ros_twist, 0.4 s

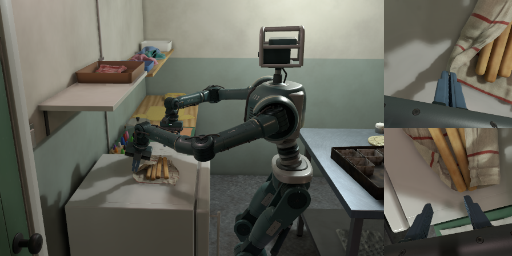R 525 -85 87, 0 17 -98, 100 0 0, 56. L 644 178 68, 27 -17 -95, -96 -14 -25, 2. Base. Camera 203 1672 773, 12 -94 -32, -99 -12 0

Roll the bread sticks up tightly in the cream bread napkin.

right_twist: {linear: {x: 0.000, y: 0.000, z: 0.000}, angular: {x: 0.00, y: 0.00, z: 0.00}}
right_gripper: {position: 0.056}
left_twist: {linear: {x: 0.043, y: -0.001, z: -0.046}, angular: {x: 0.01, y: -0.16, z: 0.05}}
left_gripper: {position: 0.004}
cmd_vel: {linear: {x: 0.000, y: 0.000}, angular: {z: 0.000}}
